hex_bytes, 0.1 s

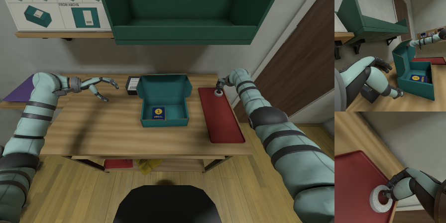R 343 515 569, 0 100 0, -4 0 100, 4, tips 13 30 104, 18 47 105, 3 48 105. L -254 356 371, 66 73 -14, -57 37 -73, 59, tips 13 -4 105, 18 -75 105, 3 -75 105. Base. Head 0 43. Camera 1314, 0 80 60, 100 0 0

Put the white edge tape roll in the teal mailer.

800800800800800800FFF800800800800800800800800800800800800800800800460800800800800800800800800800800800800800800
